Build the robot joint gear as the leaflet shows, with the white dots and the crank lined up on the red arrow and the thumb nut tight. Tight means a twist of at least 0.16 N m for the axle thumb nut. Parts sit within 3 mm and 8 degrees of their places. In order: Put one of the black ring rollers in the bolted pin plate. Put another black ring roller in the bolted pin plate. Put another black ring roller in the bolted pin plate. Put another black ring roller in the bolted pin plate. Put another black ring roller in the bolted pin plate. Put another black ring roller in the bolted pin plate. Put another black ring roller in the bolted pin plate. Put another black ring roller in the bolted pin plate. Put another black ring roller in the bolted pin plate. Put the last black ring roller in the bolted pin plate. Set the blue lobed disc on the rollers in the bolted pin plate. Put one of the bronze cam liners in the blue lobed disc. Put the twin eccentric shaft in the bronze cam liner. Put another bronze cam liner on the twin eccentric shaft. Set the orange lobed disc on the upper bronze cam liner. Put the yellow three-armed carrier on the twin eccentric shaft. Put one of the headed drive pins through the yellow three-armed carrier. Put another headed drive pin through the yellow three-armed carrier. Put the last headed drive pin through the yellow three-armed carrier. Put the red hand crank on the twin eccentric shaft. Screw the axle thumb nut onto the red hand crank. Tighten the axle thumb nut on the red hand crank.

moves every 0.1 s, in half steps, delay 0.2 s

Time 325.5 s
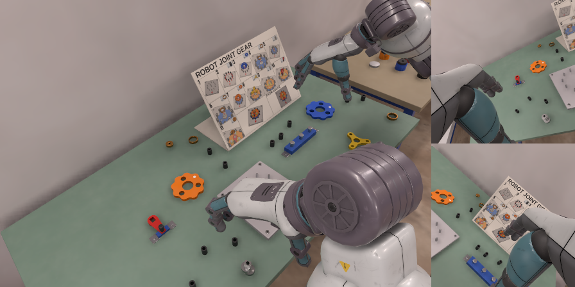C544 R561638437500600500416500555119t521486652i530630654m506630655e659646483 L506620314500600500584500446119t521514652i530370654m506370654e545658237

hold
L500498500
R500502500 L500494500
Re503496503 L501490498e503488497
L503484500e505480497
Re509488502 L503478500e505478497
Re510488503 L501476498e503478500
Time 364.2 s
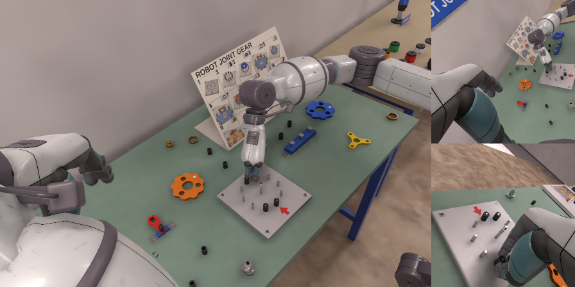C544 R511694408500600500471500404004t521539653i524570655m509556579e611656490 L449584304500600500508500400119t521514652i530370654m506370654e512614249

R500500500500498500500t500499500i500501500
hold
R500502500500502500500t500499500
Rt500499500i500501500
Rt500497500i499503500
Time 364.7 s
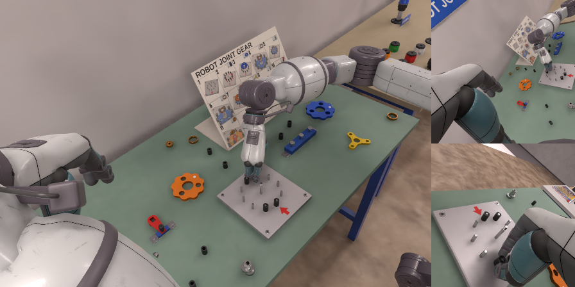C544 R511694408500600500471500404006t521537653i524571655m509556579e611656490 L449584304500600500508500400119t521514652i530370654m506370654e512614249

Rt501493500i499510500m500498503
R499494502t500491500i498514500m500499504
R493470505m500499509
R485448511500504500500t500498500i499506500m500501506
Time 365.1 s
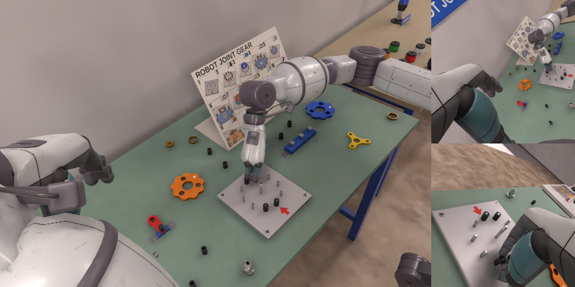C544 R511695408500600500470500405013t521532653i524577655m509555580e611656490 L449584304500600500508500400119t521514652i530370654m506370654e512614249

R474458522500530500500m500500504e508468506
R460482532500558500500t501502500m500500503e520466514
R450496544500572500500m500500503e526468516
R445500550499574502500e521472512
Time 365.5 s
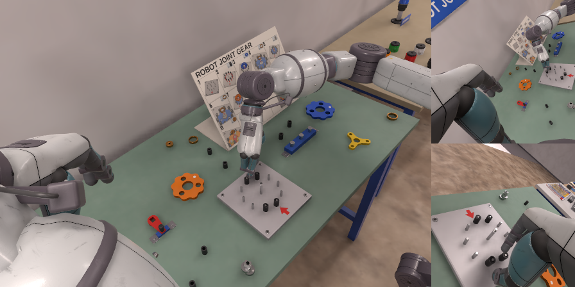C544 R507687412500600500457500410022t521529653i522586655m509555587e612650491 L449585304500600500508500400119t521514652i530370654m506370654e512614249

R441500552500574503500t500501500m500500503e510470506
R439502551500574503500e502468501
R439500551502574504500m500500502
R439500551502574504500m500500502
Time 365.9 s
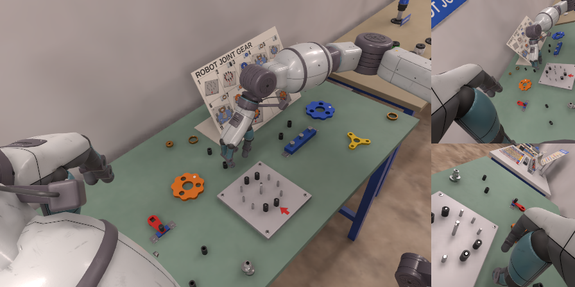C544 R495687422501600500417501444020t522530653i522586655m509555591e614643492 L449584304500600500508500400119t521514652i530370654m506370654e512614249

R439500551502574504500
R439502551502574504500e467474477
R442502550503574503500e459472471
R447502547503570503500e455478467
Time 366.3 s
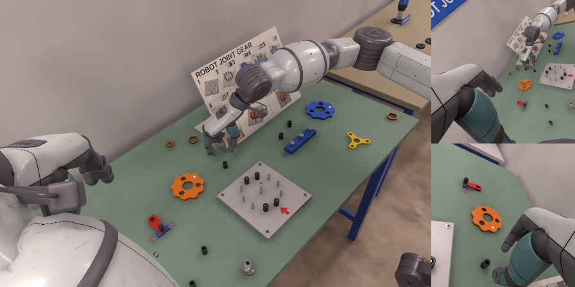C544 R482687433501600499400501495019t522530653i522586655m509554593e609638489 L449584304500600500508500400119t521514652i530370654m506370654e512614249

R467520540503552503500
R486532535503530503500
R499528523
R501510511502504501500
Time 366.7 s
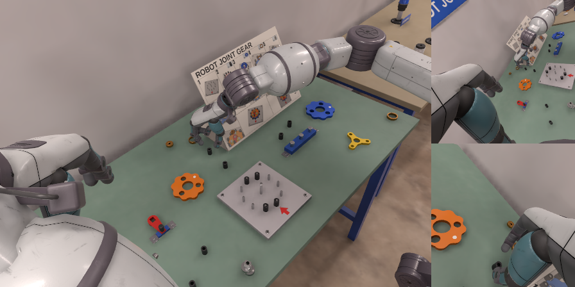C544 R473689442500600499407500537019t522530653i522586655m509554593e603637484 L449585303500600500508500400119t521514652i530370654m506370654e512614249

hold
hold
hold
hold
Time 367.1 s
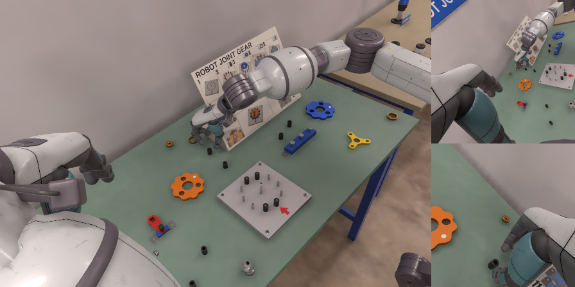C544 R473692444499600500408499540019t522530653i522586655m509554593e603638485 L449584304500600500508500400119t521514652i530370654m506370654e512614249

R500512497501500498500t500503500i501496500
R502524494501498498500t500504500i501495500
R502532494t500504500i501495500
R501530498t499504500i500495500
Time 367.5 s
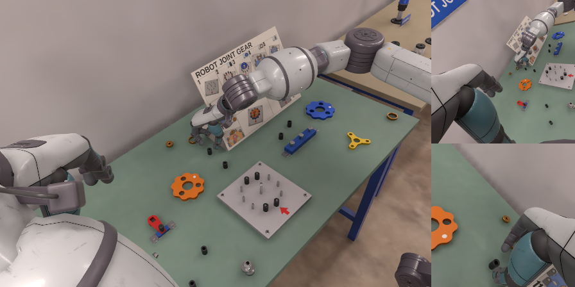C544 R473693443500600500408500540017t522532653i523584655m509554593e602639484 L449584304500600500508500400119t521514652i530370654m506370654e512614249

R500518500i500495500
Rt500503500i500495500e498494499
Rt500503500i500495500
Rt500504500i500495500
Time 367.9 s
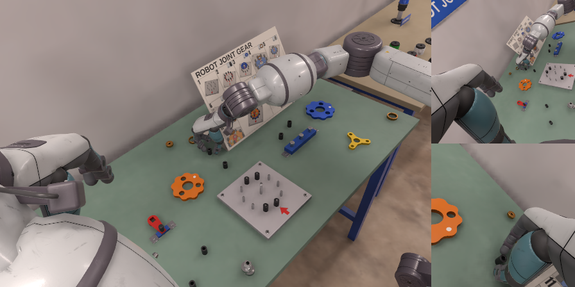C544 R473698443500600500408500539010t521536653i523578655m509554593e602640484 L449585304500600500508500400119t521514652i530370654m506370654e512614249

Rt500504500i501495500
R500496500t500504500i501494500
R502474488t500501500i500498499
R510450472t501504499i501495498m500500498
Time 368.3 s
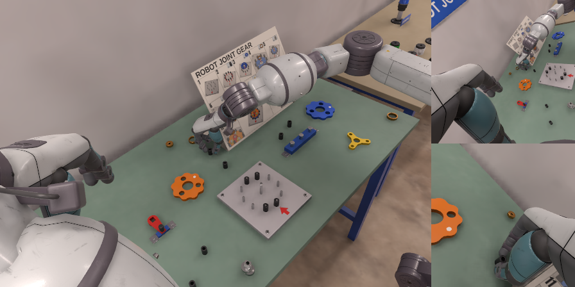C544 R473698443500600501408500539004t521539653i524573655m509555593e602640484 L449584304500600500508500400119t521514652i530370654m506370654e512614249

R541448445500502500500t501508498i501492497m500499496
R573466426500504497500t501509497i501491497e519470511
R592478415t501510497i501491497m500500496e521474512
R599484411501504498500m500500496e519476511
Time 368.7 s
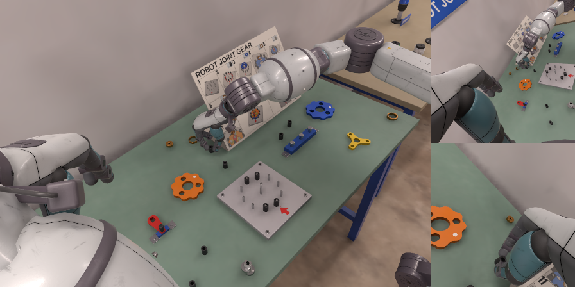C544 R479690435500600500408500540002t521540653i524571655m509554590e604635485 L449585304500600500508500400119t521514652i530370654m506370654e512614249

R602488410t502509498m500500496e513480506
R602486410500504497500m500500496e507482504
R602488410e501482498
R602490410498504496500m500500496e492480491
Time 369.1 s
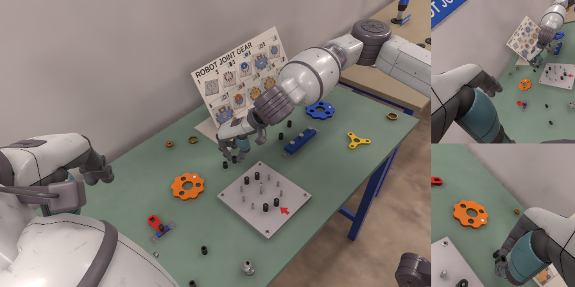C544 R500685417499600501409499542002t521541653i524571655m509554586e608630487 L449584304500600500508500400119t521514652i530370654m506370654e512614249

R597482412e488474487
R594494417500504497500m500500496e479480482
R567514439
R538532467
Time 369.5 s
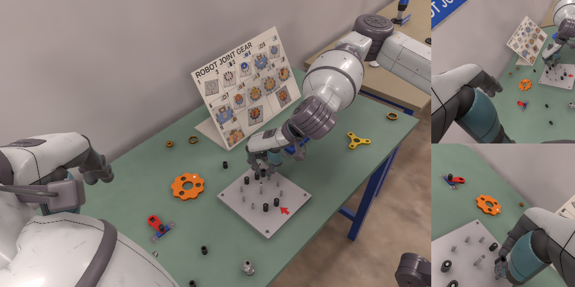C544 R521683398499600500410499545002t521540653i524571655m509554581e606626485 L449584304500600500508500400119t521514652i530370654m506370654e512614249

R516528487m500502499
hold
R501502498
hold
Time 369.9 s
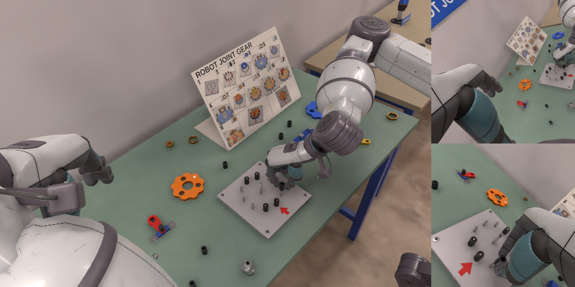C544 R528687392500600501411499545002t521540653i524571655m509555579e604628484 L449585304500600500508500400119t521514652i530370654m506370654e512614249

hold
hold
R497502497
R494502495
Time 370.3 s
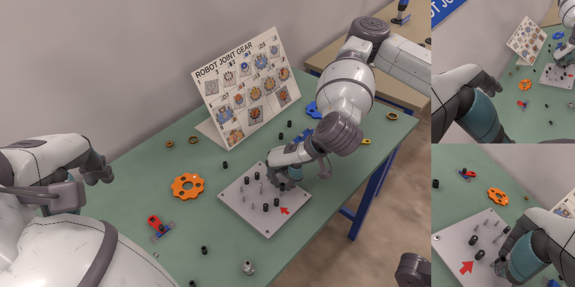C544 R528687392500600500411500545003t521540653i524571655m509556579e604628484 L449584304500600500508500400119t521514652i530370654m506370654e512614249

R495508496
R498516499
R500532500
R500540500
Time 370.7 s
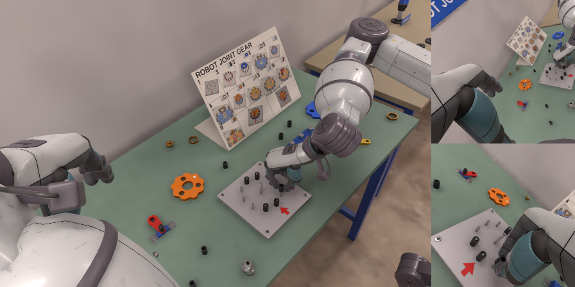C544 R528688391500600500411500545003t521540653i524571655m509556579e603630483 L449584304500600500508500400119t521514652i530370654m506370654e512614249

R500530500e499514502
hold
hold
hold
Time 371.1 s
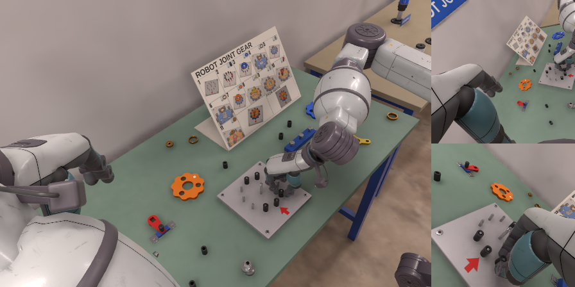C544 R528694391500600500411500545003t521540653i524571654m509556579e602633484 L449584304500600500508500400119t521514652i530370654m506370654e512614249

R500502500500498500500t503507498i501494498
Rt501502500i500498500
Rt500499500i500501500
R500502500500502500500
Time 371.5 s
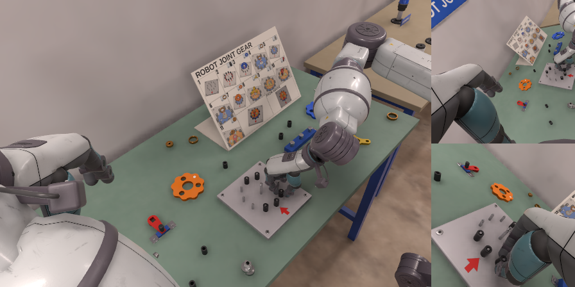C544 R528694391500600500411500545003t521540653i524571655m509556579e602633484 L449584304500600500508500400119t521514652i530370654m506370654e512614249

Rt500499500
Rt500499500i500501500
Rt500497500i499503500
R500496500t501493500i499509500m500498503
R497474500t501491500i499512500m500499504
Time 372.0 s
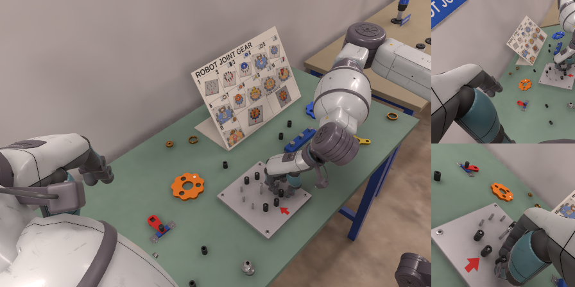C544 R528695391500600500411500546006t521538653i524573655m509556579e602633484 L449585304500600500508500400119t521514652i530370654m506370654e512614249

R491450508t501494500m500499509
R466448529500498500500i499505500m500501506e516472509
R439462554m500500508e522480514
R418484572498496499500m500499505e521500515
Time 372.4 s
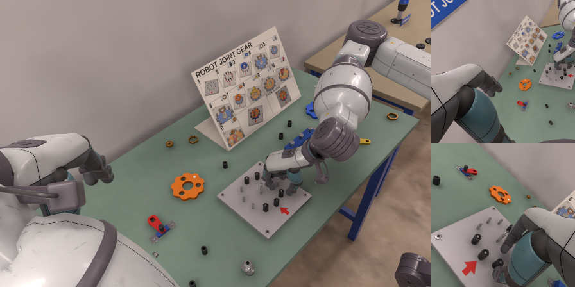C544 R526688392500600500411500545019t521530653i523585655m509555585e604629484 L449584304500600500508500400119t521514652i530370654m506370654e512614249

R407500579m500499504e515512513
R405512582500494500500m500500502e511522512
R404508584500494503500e506518508
R406510583500496503500e499516502
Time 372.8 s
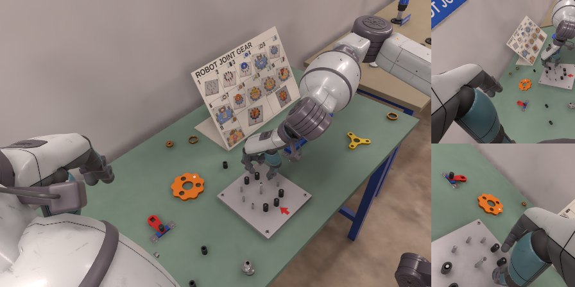C544 R509685407502600500410501543020t521530653i522586655m509554592e606630486 L449584304500600500508500400119t521514652i530370654m506370654e512614249

R412510577500496503500e494514498
R434522557
R462540533
R483530514
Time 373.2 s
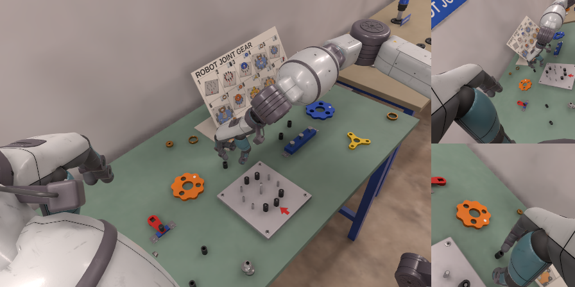C544 R490687424502600500408502540020t521530653i522586655m509554592e605633486 L449584304500600500508500400119t521514652i530370654m506370654e512614249

hold
hold
hold
R501512498t500502500i500499500
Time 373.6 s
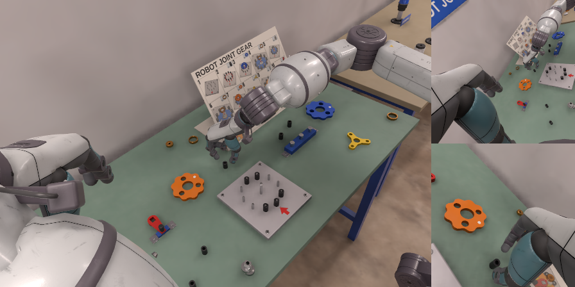C544 R486692426501600500408501540020t521530653i522586655m509554592e605636486 L449585304500600500508500400119t521514652i530370654m506370654e512614249

R503524497499498502500t500505500i501495500
R503530500
R502526501t500504500i501495500
R500516500t500504500i500496500
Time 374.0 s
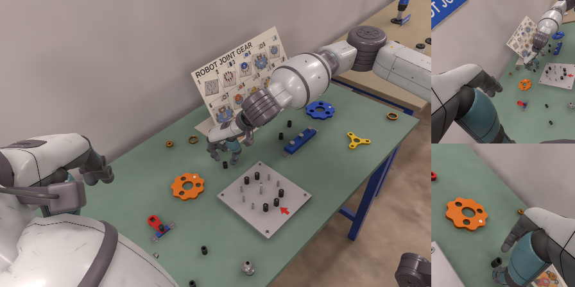C544 R487695426500600500408500539016t522533653i523583655m509554592e605638486 L449585304500600500508500400119t521514652i530370654m506370654e512614249

Ri500496500
R500500500t500504500i500496500
Rt500504500i501495500
Rt500504500i501495500
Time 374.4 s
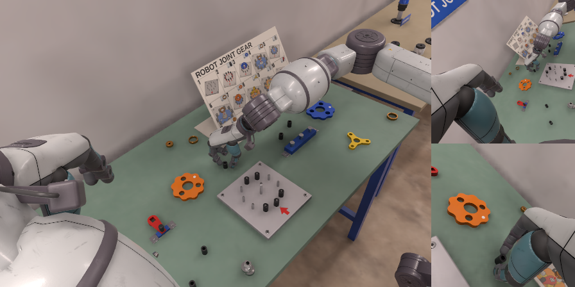C544 R487698426500600499408500539009t522537653i523578655m509554592e605640486 L449584304500600500508500400119t521514652i530370654m506370654e512614249

R501496498t500504500i501495500
R505476488502502501500t499500500i500499500e495480496
R510454472t500503499i500497499e495464493
R525448440500504500500t501507498i501494498m500500497e484462484
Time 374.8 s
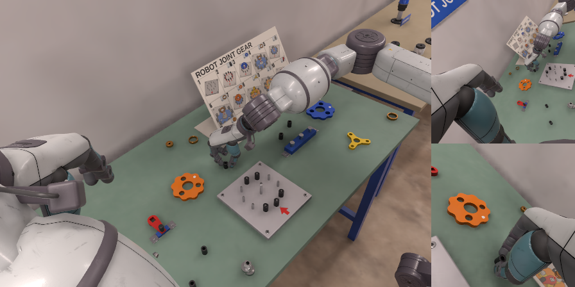C544 R487697426500600499408500539003t522540654i524574655m509554592e605638486 L449584304500600500508500400119t521514652i530370654m506370654e512614249

R538450409500506500500t501509497i501491497m500499496e472468477
R544462391501508498500e460470467
R541468396501508498500t501509498m500500496e457470461
R529490422m500500496
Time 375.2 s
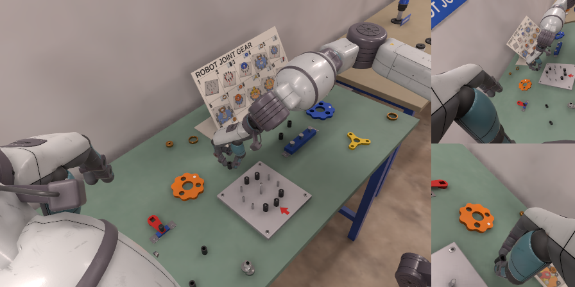C544 R493687412499600500409499542001t522542653i524573655m509554589e600631482 L450585304500600500508500400119t521514652i530370654m506370654e512615249

R520520454500502497500m500500496
R509522484m500500496
hold
Rm500500496
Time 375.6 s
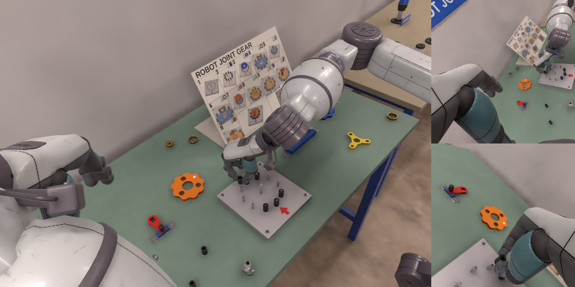C544 R499687398499600500411499545001t522542653i524573655m509554585e595631478 L449584303500600500508500400119t521514652i530370654m506370654e512614249

hold
hold
Rm500501498
R498502499
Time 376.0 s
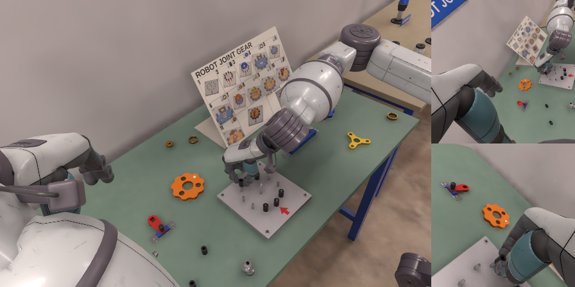C544 R499687398500600500411500545001t522542653i524573655m509554580e595631478 L449584304500600500508500400119t521514652i530370654m506370654e512614249

R498502496
R498506496
R498512499
R500526500
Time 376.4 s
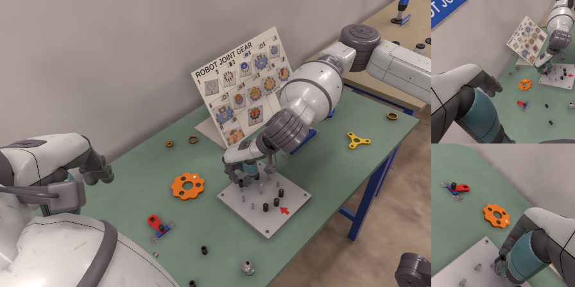C544 R499687397500600500411500545002t522542653i524573655m509555579e595631477 L449584304500600500508500400119t521514652i530370654m506370654e512614249

R502540501e500518503
R500538500e500516503
R500520500e498506499
hold
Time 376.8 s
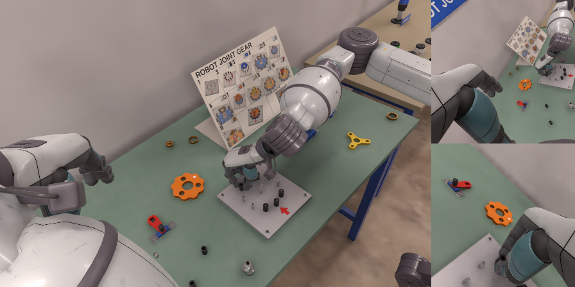C544 R499693397500600500411500545002t521542653i524573655m509555579e594634477 L449584304500600500508500400119t521514652i530370654m506370654e512614249

hold
hold
R500502500500498500500t501504499i501496499
Rt501500500i500500501
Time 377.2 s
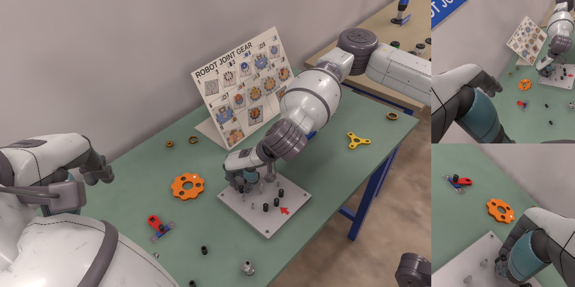C544 R499695397500600500411500545001t521542653i524573655m509555579e594634477 L449584304500600500508500400119t521514652i530370654m506370654e512614249

Rt500499500i500501500
R498502499500502500500
Rt500499500i500501499
Rt500499500
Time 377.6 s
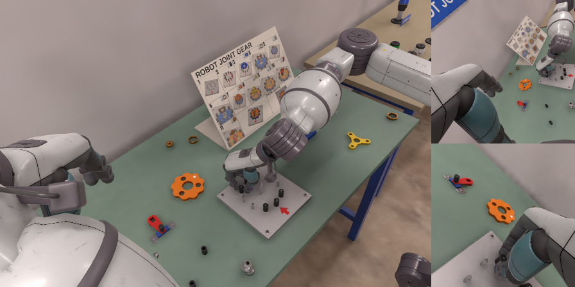C544 R499695397500600500411500545004t521540653i524574655m509555579e594634477 L449584304500600500508500400119t521514652i530370654m506370654e512614249

Rt500495500i499505500m500500501
R502496501t500491500i499509500m500497504
R503472505t500491500i498510500m500499509
R511450517m500499507
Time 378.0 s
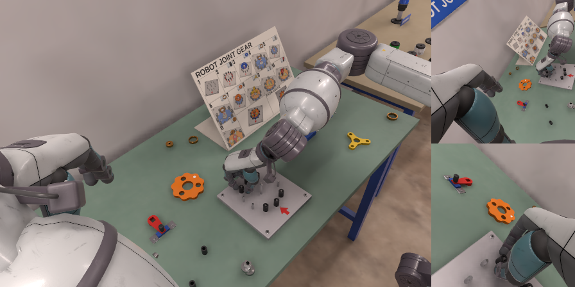C544 R499695397500600500411500545010t521536653i523579655m509554580e594634477 L449584304500600500508500400119t521514652i530370654m506370654e512614249

R536456551500496500500m499501508e556478545
R557478587500490500500i500501500e594494571
R572494610498488499500m500502504e619508582
R574498614498490499500m500501502e627506576
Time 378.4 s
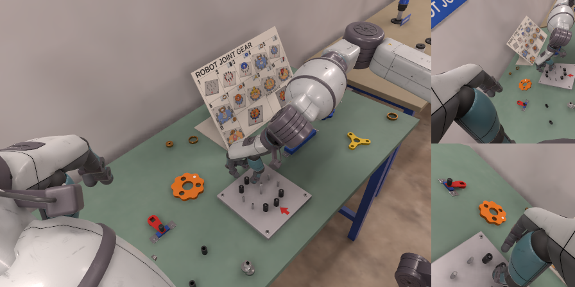C544 R505687407499600500409499542019t521530653i522586655m508553590e605631485 L449585303500600500508500400119t521514652i530370654m506370654e511615249

R575504613498490499500m500501502e634510568
R573500609498490499500e636512559
R572500610498490499500m500500501e638516551
R574502611498490499500e638516541
